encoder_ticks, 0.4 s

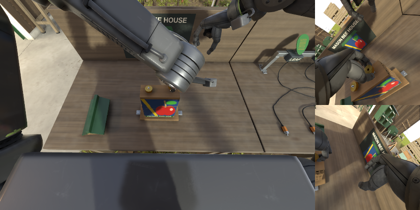R joints 130 56 -116 117 100 -53 21, 481 -152 311, 0 0 -100, 77 64 0, 40, tips 13 13 104, 20 66 105, 5 66 105, -8 34 56, -18 33 50. L joints 130 5 -112 126 80 -71 122, 375 -51 234, 0 1 -100, -100 1 0, 20, tips 13 -23 104, 21 -55 105, 5 -56 105, -9 -36 47, -19 -36 42. Torso joints 713. Base. Camera 118 -1 564, 48 1 -88, 1 -100 0
3526,2682,734,3382,3191,1446,2282,40,13,13,104,20,66,105,5,66,105,-8,34,56,-18,33,50,3532,2104,778,3482,2955,1243,3432,20,13,-23,104,21,-55,105,5,-56,105,-9,-36,47,-19,-36,42,713,0,0,2048

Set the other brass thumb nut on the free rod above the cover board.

3526,2682,734,3382,3191,1446,2282,41,13,12,104,20,66,105,5,66,105,-8,34,56,-17,33,49,3529,2099,776,3484,2951,1242,3440,5,14,-36,100,20,-50,103,5,-50,103,-9,-36,47,-18,-36,42,713,0,0,2048
